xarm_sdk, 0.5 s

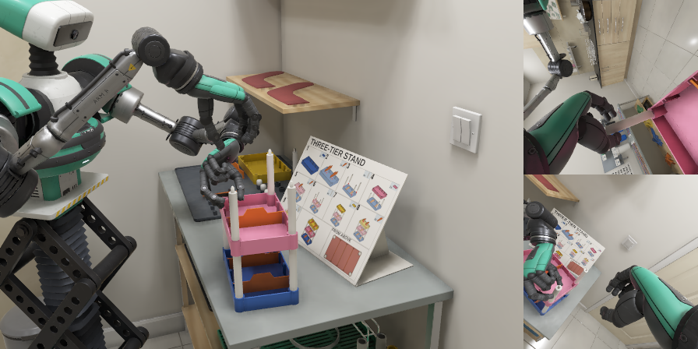R 552 -246 443, 12 11 -99, 75 64 16, 29, tips 15 25 124, 21 69 125, 4 69 125, -12 70 122, -28 72 109. L 508 -136 278, 54 -64 -55, 79 62 5, 29, tips 15 -24 124, 24 -69 125, 7 -69 125, -10 -41 66, -22 -40 58. Base. Camera 802 -1091 694, -21 91 -34, 98 21 -4
right.set_servo_cartesian([551.9, -245.5, 442.8, 170.8, -0.1, 130.5])
right.set_gripper_position(260)
right.move_thumb(15.1, 24.8, 124.5)
right.move_index(20.9, 69.0, 125.1)
right.move_middle(4.1, 69.4, 124.9)
right.move_ring(-12.4, 70.1, 121.7)
right.move_little(-27.5, 72.1, 109.4)
left.set_servo_cartesian([508.4, -135.8, 277.9, 175.1, 56.6, 124.1])
left.set_gripper_position(260)
left.move_thumb(15.2, -24.4, 124.1)
left.move_index(24.0, -68.7, 125.3)
left.move_middle(6.8, -68.8, 125.0)
left.move_ring(-9.7, -40.6, 65.8)
left.move_little(-21.9, -39.6, 58.1)
base.move(0.0, 0.0, 0.0)

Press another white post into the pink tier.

right.set_servo_cartesian([552.0, -245.9, 442.9, 170.8, -0.1, 130.5])
right.set_gripper_position(264)
right.move_thumb(15.1, 24.9, 124.5)
right.move_index(20.9, 69.0, 125.5)
right.move_middle(4.1, 69.0, 125.4)
right.move_ring(-12.4, 70.0, 121.7)
right.move_little(-27.4, 72.0, 109.4)
left.set_servo_cartesian([511.1, -137.5, 280.1, 179.8, 38.8, 135.3])
left.set_gripper_position(263)
left.move_thumb(15.2, -23.6, 124.0)
left.move_index(24.0, -68.2, 125.3)
left.move_middle(6.8, -69.4, 125.2)
left.move_ring(-9.8, -40.6, 65.2)
left.move_little(-21.3, -39.6, 59.2)
